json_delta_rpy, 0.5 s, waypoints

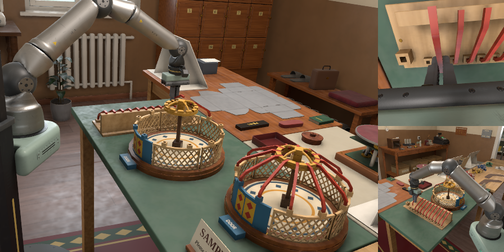R 505 -409 68, 0 0 -100, -65 76 0, 6. Base. Camera -963 -712 596, 91 14 -39, 19 -98 10

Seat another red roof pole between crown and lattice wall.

{"arm": {"position": {"x": -96.2, "y": -29.2, "z": 100.0}, "rotation": {"roll": 0.1, "pitch": -0.1, "yaw": 34.7}, "grip": 0.00}, "base": {"forward": -0.2, "left": -0.2, "turn_left": 0.0}}
